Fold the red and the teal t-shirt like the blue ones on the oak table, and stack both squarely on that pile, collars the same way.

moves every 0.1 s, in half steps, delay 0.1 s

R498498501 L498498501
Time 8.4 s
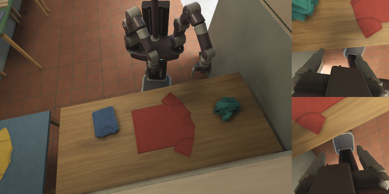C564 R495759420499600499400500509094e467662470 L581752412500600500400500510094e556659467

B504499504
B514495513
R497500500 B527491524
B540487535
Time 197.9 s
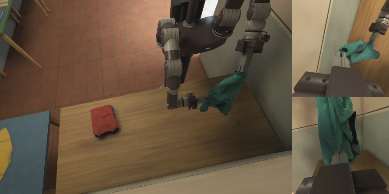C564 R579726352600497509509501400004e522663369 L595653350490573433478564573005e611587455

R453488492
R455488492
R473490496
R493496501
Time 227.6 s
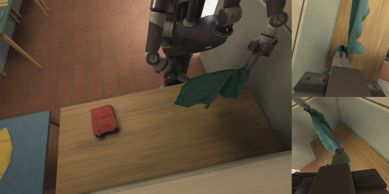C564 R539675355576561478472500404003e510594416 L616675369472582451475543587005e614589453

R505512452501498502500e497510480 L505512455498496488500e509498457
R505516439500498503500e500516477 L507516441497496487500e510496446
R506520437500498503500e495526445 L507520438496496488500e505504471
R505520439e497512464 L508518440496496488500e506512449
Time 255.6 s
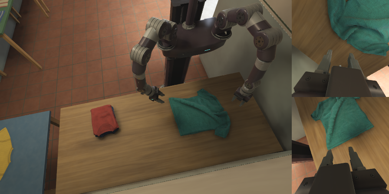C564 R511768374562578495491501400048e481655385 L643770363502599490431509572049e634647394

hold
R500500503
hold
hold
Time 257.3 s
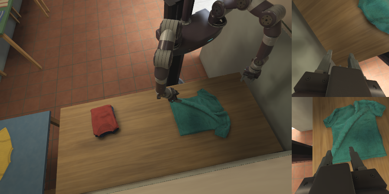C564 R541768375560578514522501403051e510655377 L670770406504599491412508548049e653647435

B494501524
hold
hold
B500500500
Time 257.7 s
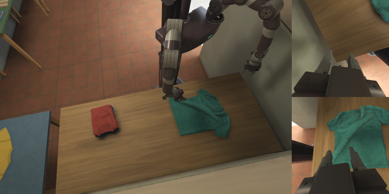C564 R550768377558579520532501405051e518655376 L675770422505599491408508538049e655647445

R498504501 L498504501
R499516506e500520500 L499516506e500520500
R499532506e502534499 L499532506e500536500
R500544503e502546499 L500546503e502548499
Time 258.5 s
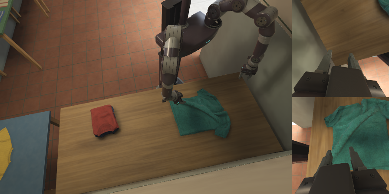C564 R550780377559578520532501405051e518668375 L675781421505600492408508538049e655660445

R500534503e501538502 L500534503e500538500
R500530503e501534502 L500530503e498534501
R500516503e501518502 L500516503e498522504
Le497510502
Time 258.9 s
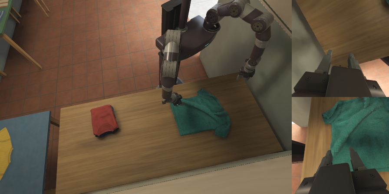C564 R550789377559578520532501405051e518676376 L675791421506599492408508538049e655668445

hold
hold
hold
R500500500
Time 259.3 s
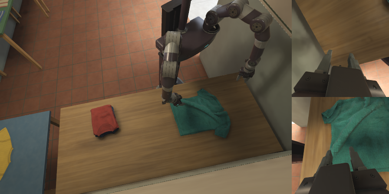C564 R550790377559578520532501405051e518676376 L675791421506599492408508538049e654669446

R500500497
R503502488497504502500
R508508468492510506500
R512512447488516510500
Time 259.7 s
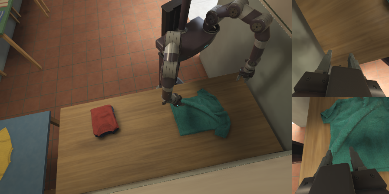C564 R550790376558579519531500405051e518676376 L675791421506600492408508538049e654669446

R515514426484522515500
R520514410483528517500e539498492
R523512397479534519500e545498489
R525506390479540522500e553500493
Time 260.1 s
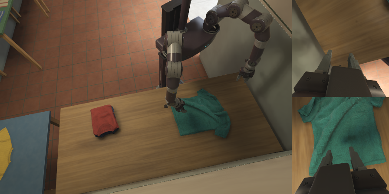C564 R554793360552586502516493402051e525676375 L675791421506599492408508538049e655669446

R527500393481544521500e560498495
R532494403484548518500e566498499
R539488415488550517500e571500502
R547484434491550515500e572500507
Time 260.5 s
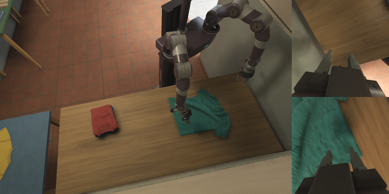C564 R560794336534591476486480403051e538676373 L675791421506599492408508538049e654669446

R555484456498550510500
R565484479504550505500
R573484498510546500500
R578488517513540494500
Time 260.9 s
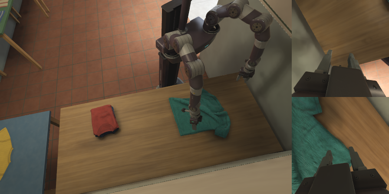C564 R572791325516592465452477415051e553676376 L675791421506600492408508538049e654669446

R582492532515534493500
R578492540517528492500
R573492544518524491500
R562492540515518490500 L498498501
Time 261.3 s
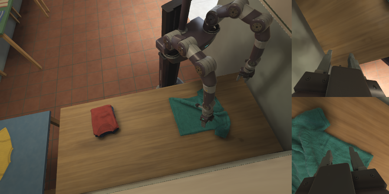C564 R590789330512595473430488430051e567674377 L675791421505600492408508538049e654669446

R547492534512512490500
R530494522508506494500
R512496508
R502498503502500499500
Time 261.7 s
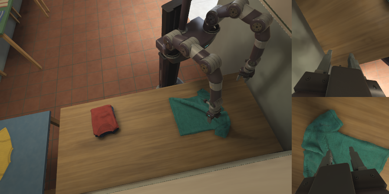C564 R602788337515597480422499437051e572674380 L675791421505600492408508538049e654669446

hold
R497498500
R497498500499500498494
R500504500 L482502487500492500500
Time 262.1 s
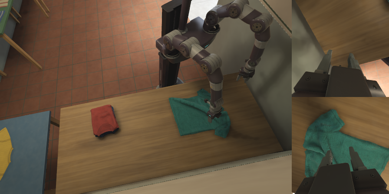C564 R602788337515597481422500437051e572674380 L675791421505600492408508538049e654669446

R503514498500500500495 L456508464501478502500
R506520495 L436512449502470503500
R505522493500500500495 L432512444502470503500
R505520493 L432512447502468506500
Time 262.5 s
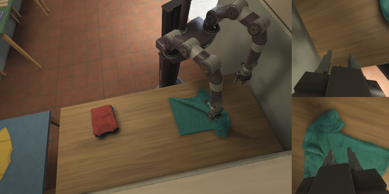C564 R603791336515597481422500437040e573677380 L667793414505600493404507525049e649670440

R507518497499500498495 L435510447501468504497
R509520498 L435512447501468504500
R507520497500500500495 L432512447501468504500
R506520495 L433512446501468504500
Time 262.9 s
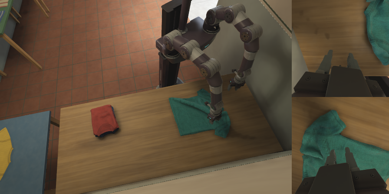C564 R605796335516597481422500437030e574683379 L653796403504600497400504502046e638675431

R506520495499500498495 L433510446502470506500
R506520495 L433510446502470506500
R507520497 L435512447501468504500
R506524498 L449518462500476503500
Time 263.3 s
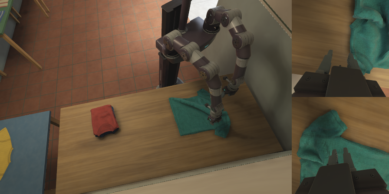C564 R606801333516597481422500437020e574689379 L638799390502600500402502478046e627681425

R503528500500500500497 L472526484500490503497
R501530502 L489530499
R500532503 L496532501
R500532503 L496532501
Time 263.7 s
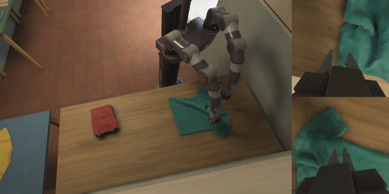C564 R607807332516597481422500437017e574696379 L630805385500600501405501467043e623689422

R500532503 L493530501
R500522503 L493522501
R500508503
L500500503
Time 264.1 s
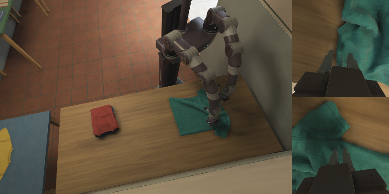C564 R607814333516597481422500437017e574704380 L629812385500600501405500468043e622695422

hold
hold
R498498501 L500502503
R498502501 L497510502
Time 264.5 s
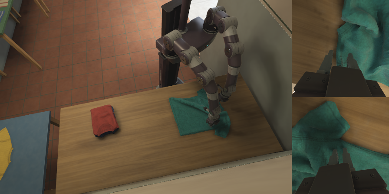C564 R607815333516597481422500437017e574704380 L629812385500600500405500468043e622695422

R500504503 L494516502
R500502503500500500497 L496518501
R500502503 L497518502
R500504503 L495516504
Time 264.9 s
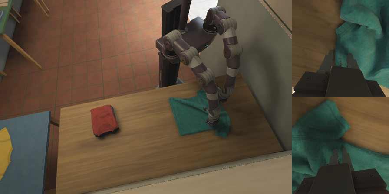C564 R607816333516597481422500437014e574705380 L628816385500600501405500468043e621699422

L497512505
hold
hold
hold
L500502500
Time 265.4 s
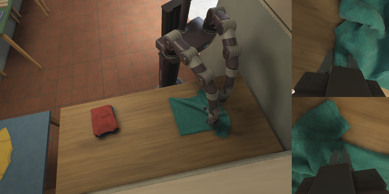C564 R607816332516597481422500437014e574706380 L628818385500600500405500468043e621702422

L500504500
hold
hold
hold
L501504502499500498492
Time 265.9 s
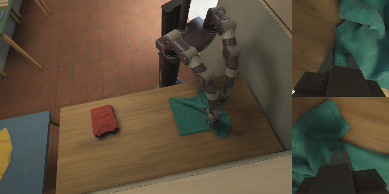C564 R607816333516597481422500437014e574706380 L628818385500600500405500468042e621702422

hold
hold
L500504503500500500492
hold
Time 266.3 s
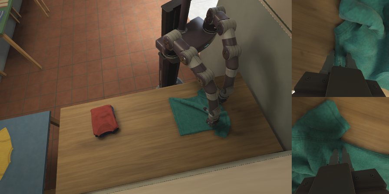C564 R607816333516597481422500437014e574706380 L628818385500600500405500468035e621702422

hold
hold
L501502504502500499492
hold
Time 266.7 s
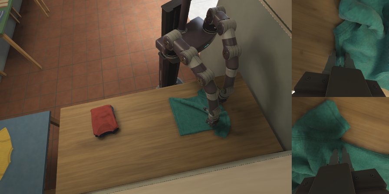C564 R607816333516597481422500437014e574706380 L628818385500600499405499468027e621702422

hold
hold
L500504503500500500492
hold
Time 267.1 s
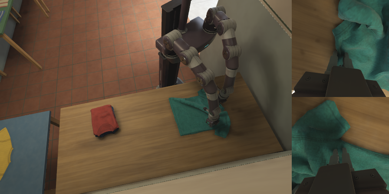C564 R607816332516597481422500437014e574706380 L628818385500600500405500467019e621702422

hold
hold
L501504504500500497496
hold
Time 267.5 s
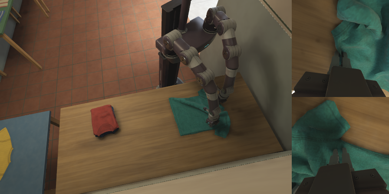C564 R607816333516597481422500437014e574706380 L628818385500600500406500467006e621702422

L501504504500500500497
hold
hold
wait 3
L503490513
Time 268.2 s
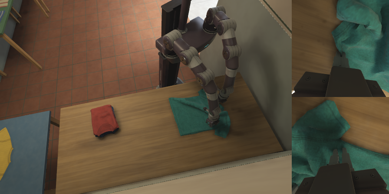C564 R607816332516597481422500437014e574706380 L628818385500600499406500467003e621702422

L503476523
L503466523
L503468523
L506480526502498499500
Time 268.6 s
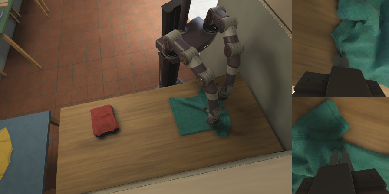C564 R608816332516597481422500437014e574706380 L628814388500600499406500467003e622695423

L507490528502494499500
L507496531501492502500
L505496529500492500500
L504496530500492500500
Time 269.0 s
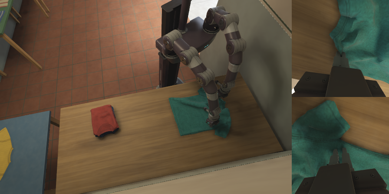C564 R607816332516597481422500437014e574706380 L630811394500600500407500464003e623690424

L505498532500492500500
L507498531500492500500
L507496528502492499500
L507496531502492499500
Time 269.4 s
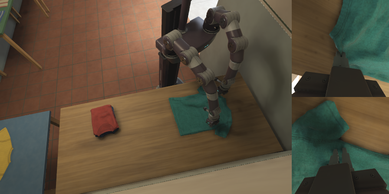C564 R607816332516597481422500437014e574706380 L631811401500600499409500458003e625687425

L505498529500492500500
L502498519
hold
hold
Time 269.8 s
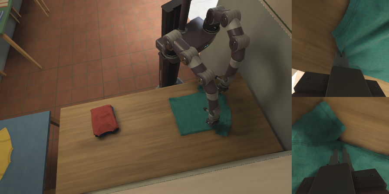C564 R608816332516597481422500437014e574706380 L632810406500600500411500454003e627686426

hold
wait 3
L501508504
L503516507
L505518509
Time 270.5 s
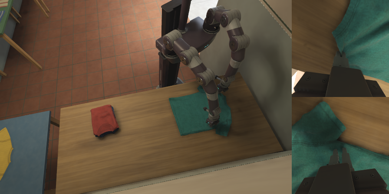C564 R607816332516597481422500437014e574706380 L632811406500600500411500454003e627686426

L507518509500500500531
R498492504 L513510510
R497480505500500500503 L519498511500500500516
R492468506 L519484508
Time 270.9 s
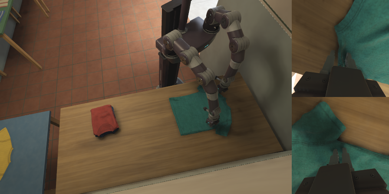C564 R607816333516597481422500437014e574705380 L634815408500600500411500454033e628690427

R485462510 L516474507
R480462513 L512470508
R480462513500500500503 L512472508500500500504
R481462515 L512472506
